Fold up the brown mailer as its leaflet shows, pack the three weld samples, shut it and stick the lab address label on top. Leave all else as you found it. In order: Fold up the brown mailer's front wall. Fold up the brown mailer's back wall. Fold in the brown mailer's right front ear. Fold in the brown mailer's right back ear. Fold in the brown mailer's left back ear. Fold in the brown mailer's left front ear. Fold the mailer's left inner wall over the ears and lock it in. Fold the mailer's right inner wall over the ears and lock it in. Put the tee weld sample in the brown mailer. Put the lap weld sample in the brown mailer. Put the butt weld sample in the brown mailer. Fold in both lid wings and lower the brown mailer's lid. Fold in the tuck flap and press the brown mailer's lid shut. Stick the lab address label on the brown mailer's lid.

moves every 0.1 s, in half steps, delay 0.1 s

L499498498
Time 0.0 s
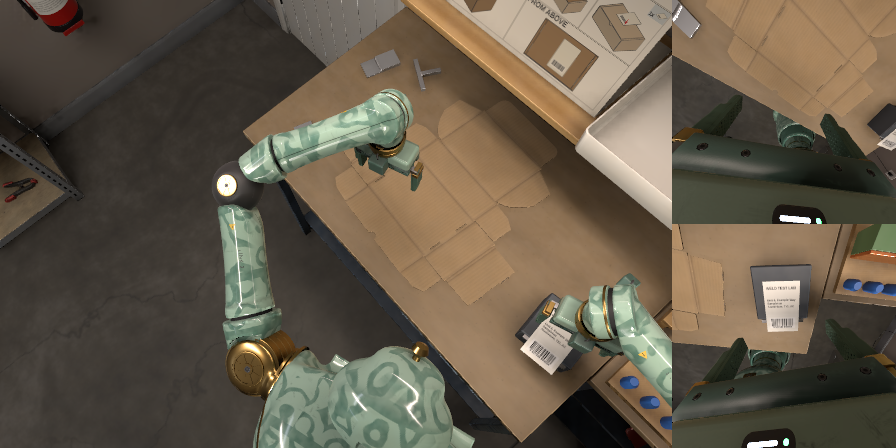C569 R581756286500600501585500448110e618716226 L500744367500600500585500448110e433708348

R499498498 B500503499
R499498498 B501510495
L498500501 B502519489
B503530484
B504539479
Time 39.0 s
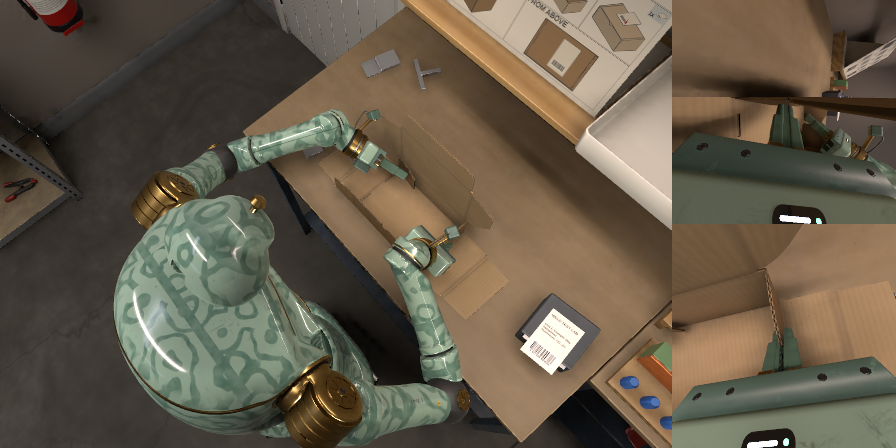C569 R534800346547579538563500422003e524778259 L510794389578549461522420444000e397780399

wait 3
L501502502
hold
hold
L503502501
hold
hold
L501500502
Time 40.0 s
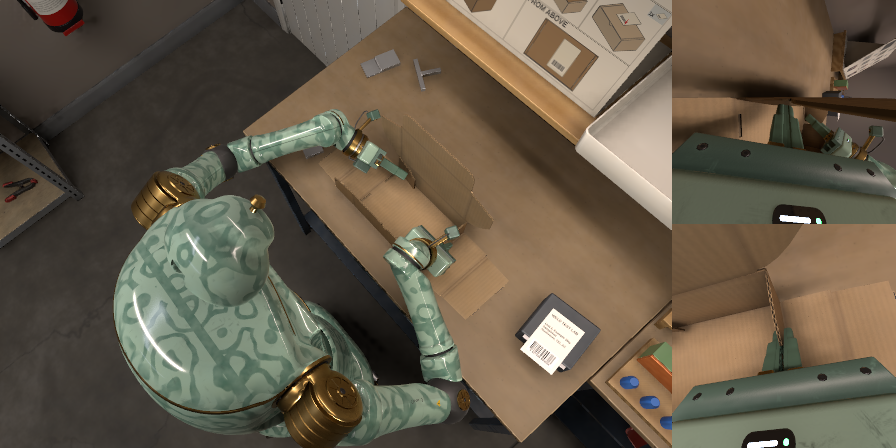C569 R534800346547579538563500422003e524778259 L510794389578549461522420444000e397780398

L490498507501502502500
L470494516499504507500
L447488528496506514500
L426486540493506517500
L415482536493508520500
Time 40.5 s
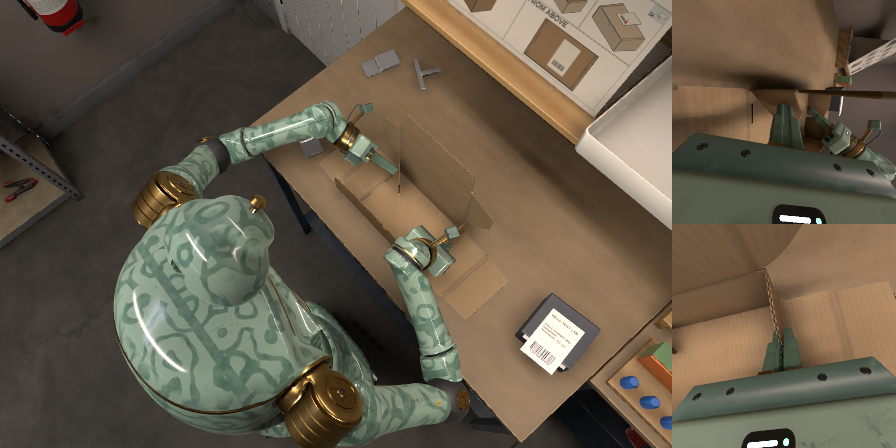C569 R534800346547579538563500422003e524778259 L502792393574553458526421444000e393777402

L418480521493510522500e448456530
L420472502493510522500
L415466482494510523500
L414466467494510523500
L419472459493510522500
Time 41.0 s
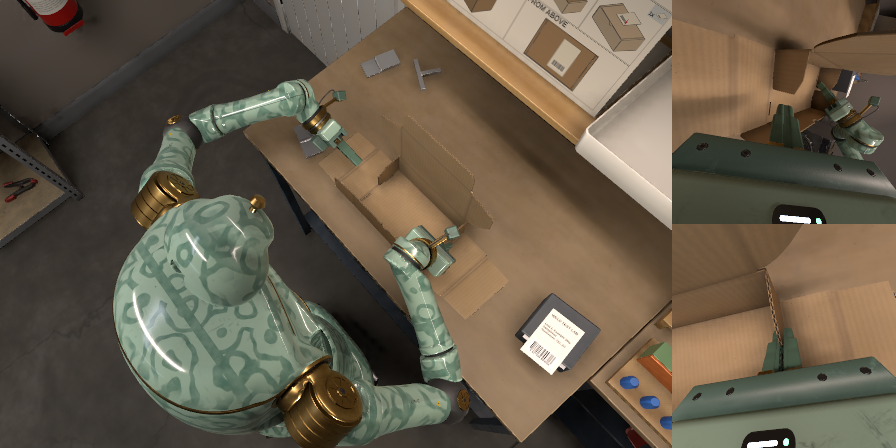C569 R534800346547579539563500422003e524778259 L478784394558564450537425446000e376761412

L425484454493510520500
L436494453493508517500
L452508457496506514500
L472520469498504508500
L490534481
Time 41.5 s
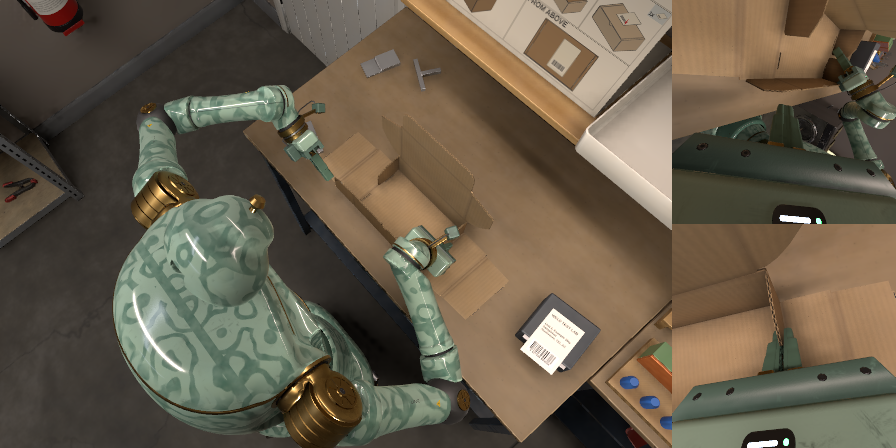C569 R534800346547579539563500422003e524778259 L464784383547569445544428446000e367753413

L502548490499502503500
L512548498e513536486
L522534507498500501500
L535518520497500499500
L548508531496500497500
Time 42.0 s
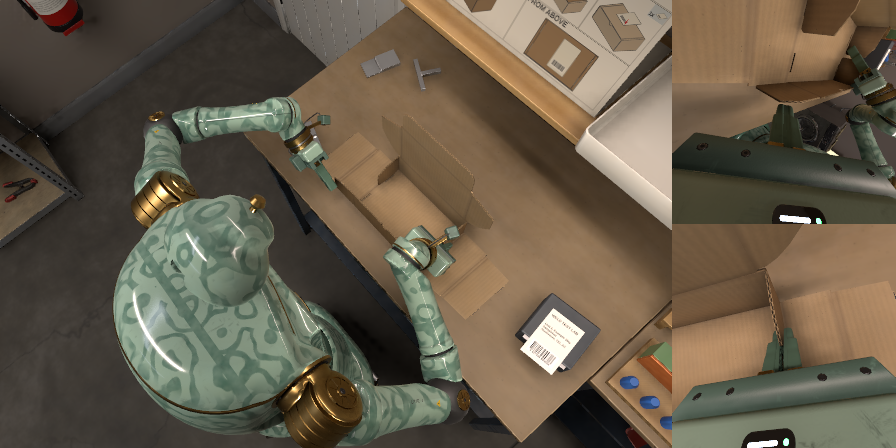C569 R534800346547579538563500422003e524778259 L467793383546569444544427447000e369759410

L562502530495500496500
L566500517494498494500
L564498497494498494500
L559498480494500492500
L550498462492500493500
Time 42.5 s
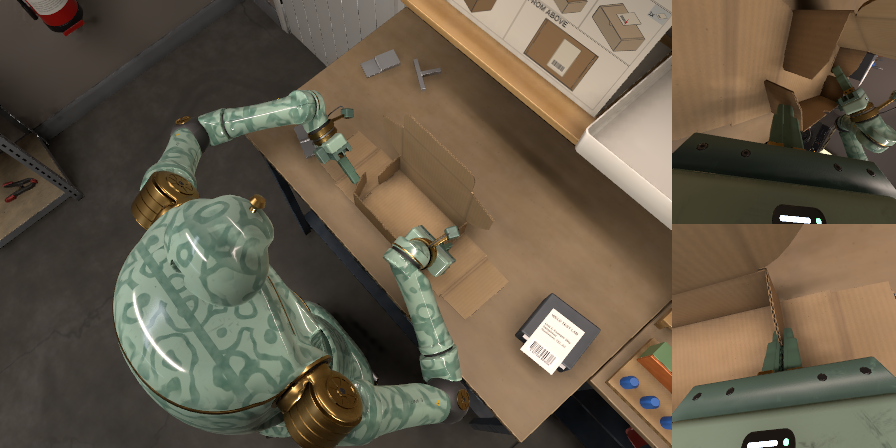C569 R534800346548579538563500422003e524778259 L482794386548564440541423451000e383766410

L533500446492498493500
L517500439494498494500
L508500439495500496500
L505500454495500496500e502522483
L502502478
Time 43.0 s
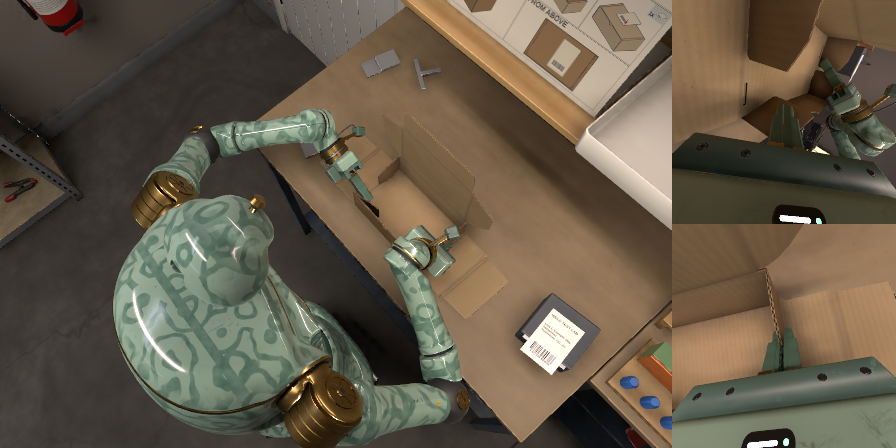C569 R534800346548579538563500422003e524778259 L488793373552558437537418455000e388771406

hold
L500500500
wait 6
L495498512501500502500
L486494533502500504500
L471488561504500503500
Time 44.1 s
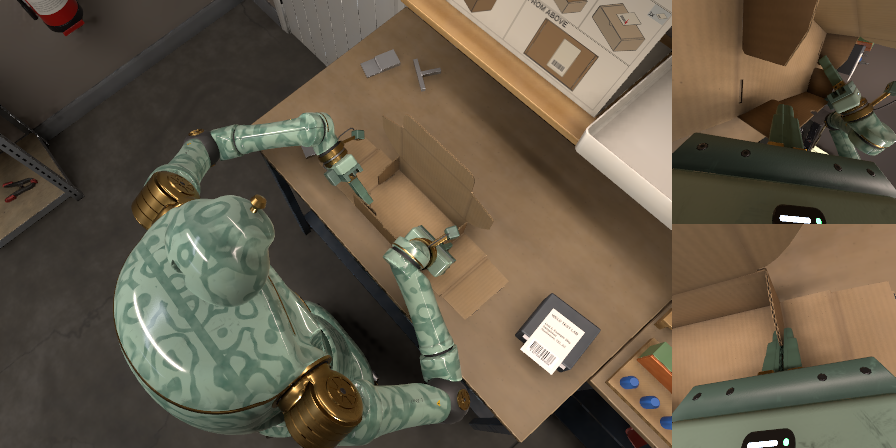C569 R534800346548579538563500422003e524778259 L487793373552558437537418456000e388773405

L459484588505500504500
L445482600512498501500
L433482599522492495500e422452512
L422484592530486488500
L416484586534482487500
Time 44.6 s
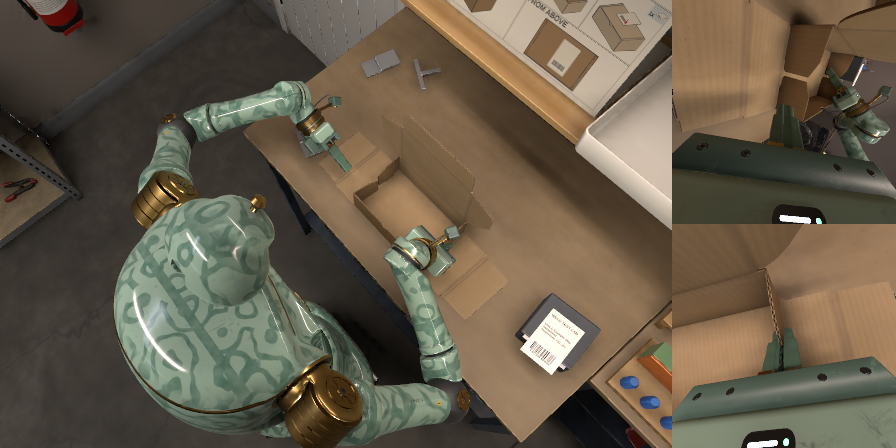C569 R534800346547579538563500422003e524778259 L474789395555564446538423448000e376762411

R500514500503500501500 L422490576534484487500
R502514499506500503500 L436498562527488488500e414436483
R502514499512500510500 L450514543521490489500e438462477
R504514498518500513500 L463532529517492489500
R504514498518500513500 L471546518513494491500
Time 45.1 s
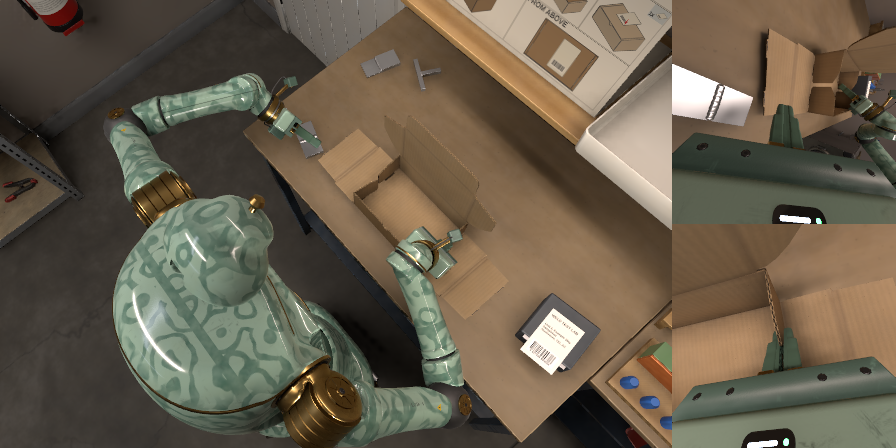C569 R534800346544579543563507422003e524778257 L456789412568567470536434434000e352747407

R504514498515500510500 L479552511507494492500
R504514498510500506500 L485546506504496495500
R502514499 L494524501
hold
hold
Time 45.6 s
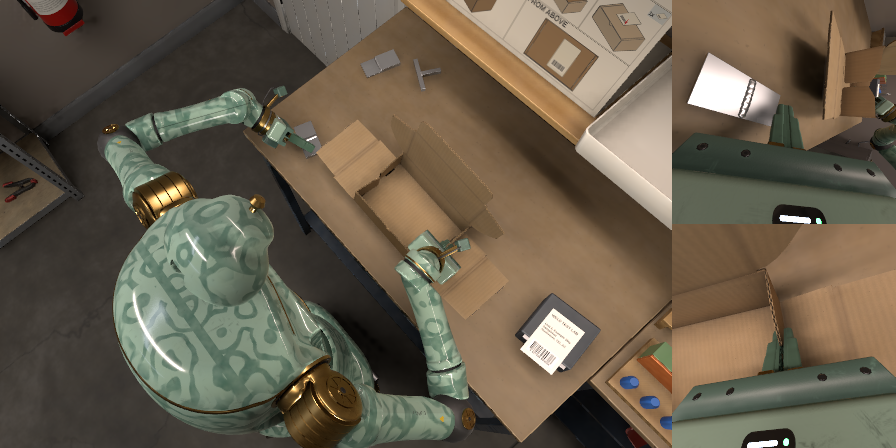C569 R534800346538578550562518424003e526777250 L452798414573564476535435432000e346753400

hold
hold
L502500499
L504498498
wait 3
L509506486499500498500
L520512469498498496500
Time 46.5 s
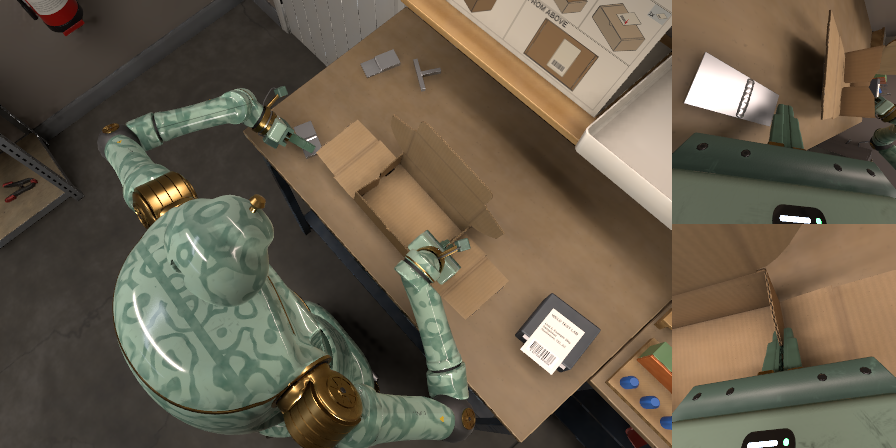C569 R534800346539578550562518424003e525777250 L452798413572565476535435432000e346752400

L534514450496500493500
L547508436495500491500
L554502431493502490500
L554496431490502490500
L545486444488504490500e527542488
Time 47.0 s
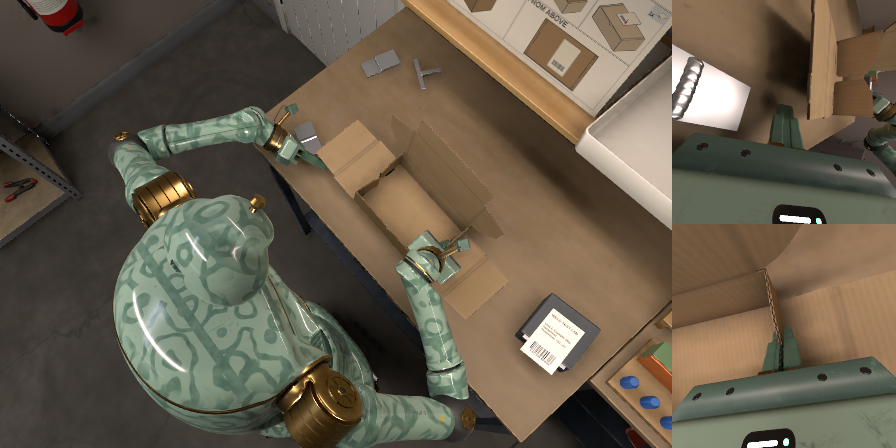C569 R534800346539578550562518424003e525777250 L461800400576559474531431435000e350760398

L536476458484506491500
R500514500496500497500 L534464470477510492500
R500514500492500493500 L536456478474512494500
R499514503486500487500 L541452483471514493500
R497514504483498484500 L542460485469516494500
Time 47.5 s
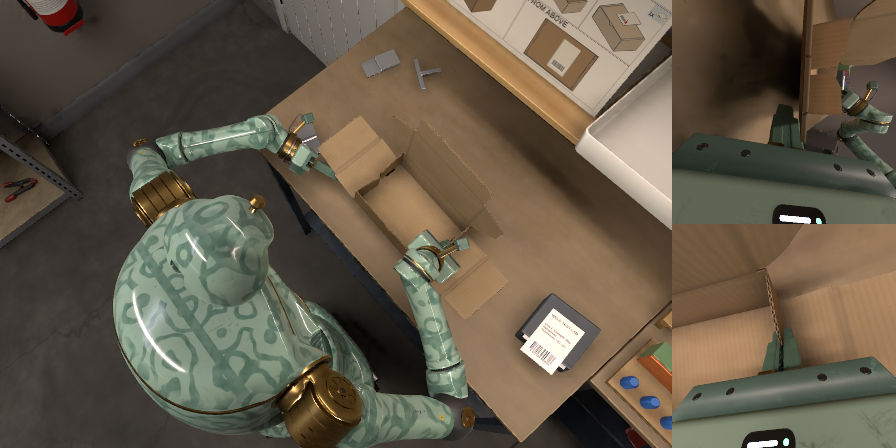C569 R534800346541578547562514423003e525777253 L472792389578546458521418447000e360768399

R496514505484498486500 L542470489471516497500
R496514502484496488500 L538480495477512499540
L535490497479510500500
R498514501495496496500 L533496498485510501540
L539496493490506503534
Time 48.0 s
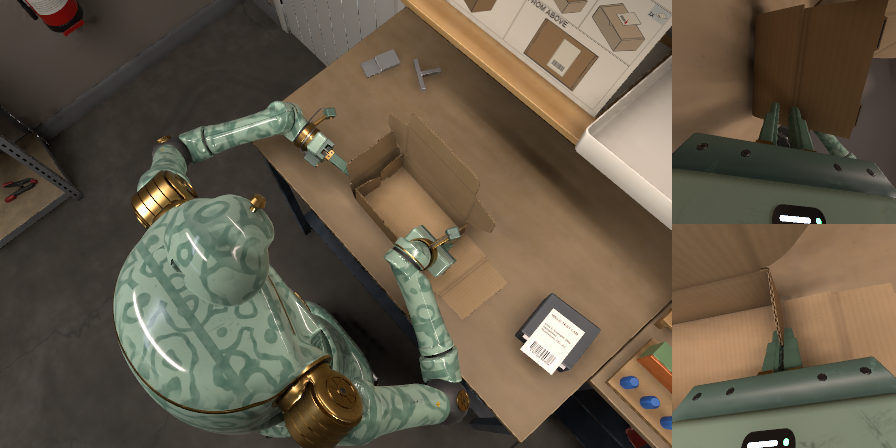C569 R534800347547579539562501422003e523779259 L482786387573533440514407465040e374773402

L543498486497502504500
L538500486506500508500
L529504491514498513500
L523508497521496518500
L520510499527494522496
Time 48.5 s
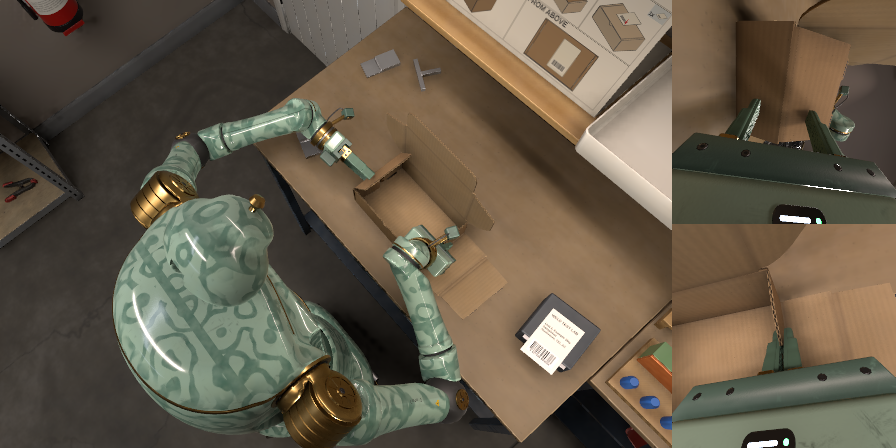C569 R534800347548579538562500422003e523779259 L490786385569538439518409463064e381773404

L519510501535492522500
L517510502536490521500
L515510503533490519500e531486515
L514512504532492517494e532492510
L512514505534492516500
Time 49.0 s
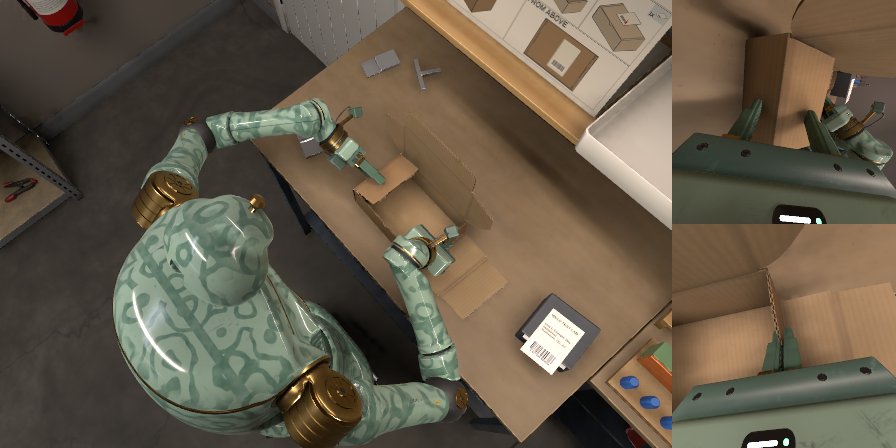C569 R534800347548579538562500421003e523779259 L494788385564565458536427442061e388767410

L513512507535490515495
L511512508537488514500
L511514508538488516494
L511520508539488518495
L513522511540488515493
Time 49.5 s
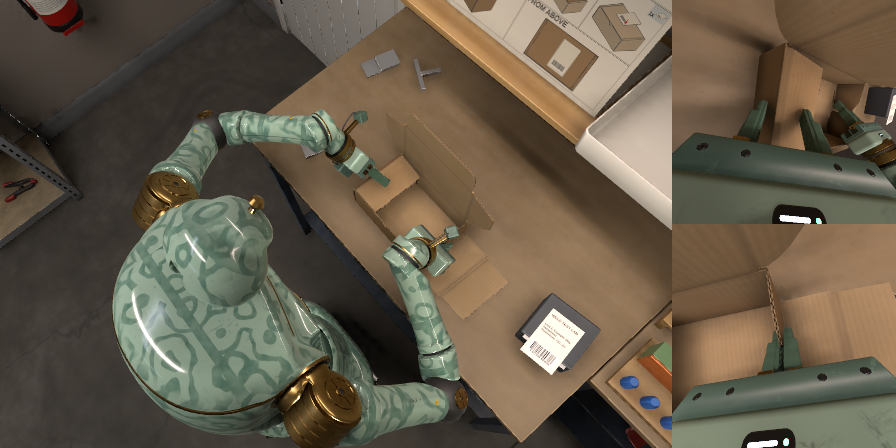C569 R534800347549579537562499421003e523779259 L496790386555583490551457426045e401764412

L508520511542488514494
L507520510541490512494
L507526510542490514496
L506530508540488515500
L505530509535488520500
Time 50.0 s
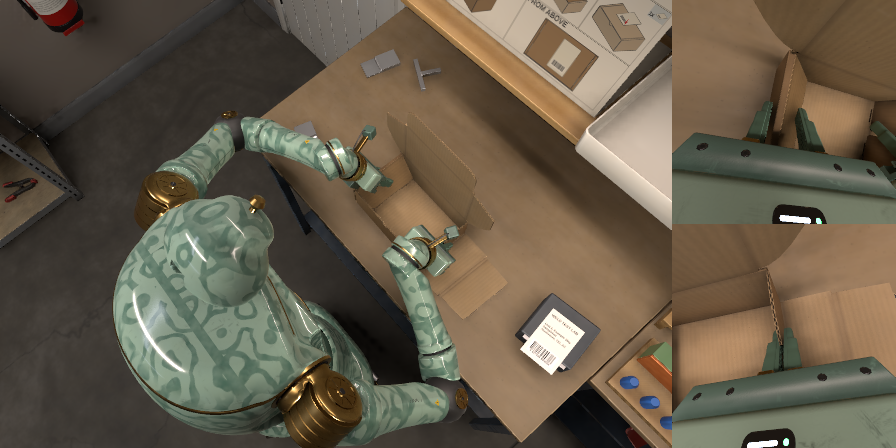C569 R534800346549579537561500421003e523779259 L498795389544586526562492422035e414765409

L502528508530490522500
L500518509519494515500
L498512505506498506464
R498514501 L497508506
L497510499
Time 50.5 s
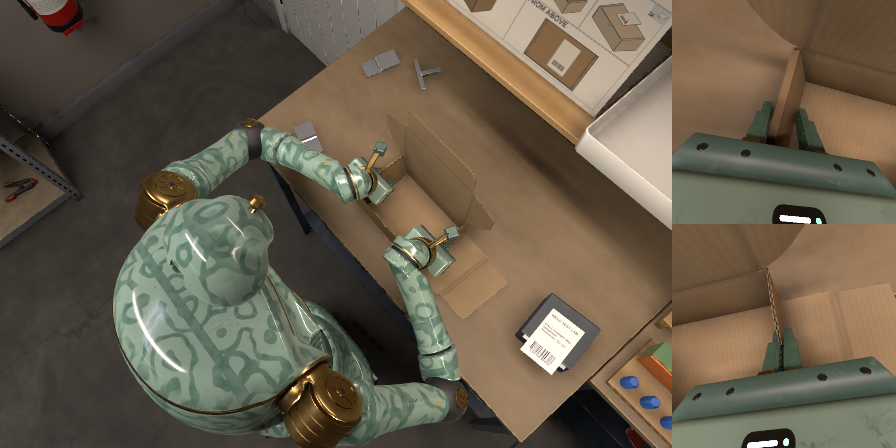C569 R534800346549579537562499421003e523779259 L497798392533583544566513426021e420766406

L499510503
L499510503502496504500
L502512504492498498500
L505512504484500491500
L503514505489500492500
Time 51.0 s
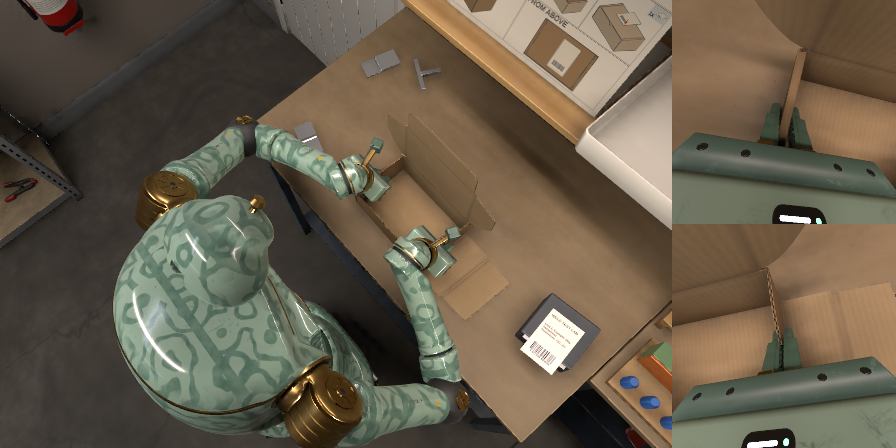C569 R534800346548579538562500421003e523779259 L497798391539585535563503422010e414765408

L502518508497496499497
L502524508
L502532508
L502538508
L501542506499496503508
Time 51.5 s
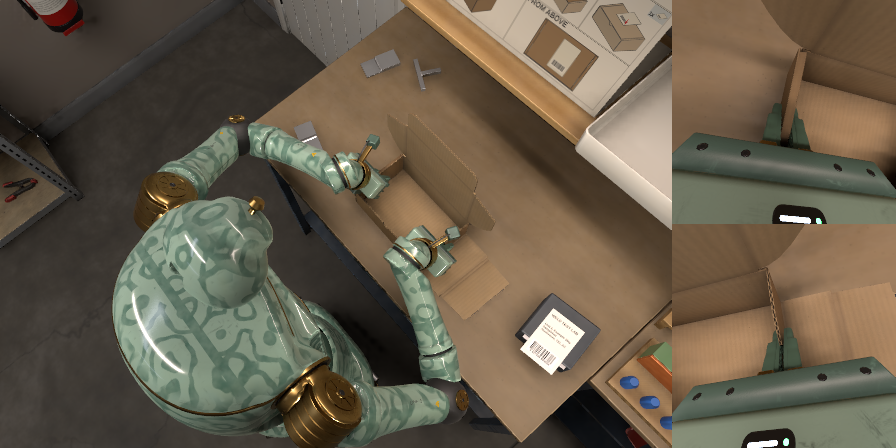C569 R534800346549579538562500421003e523779259 L497798391542585533562500422010e413765409

L499538507
hold
L501520506
hold
L501522506
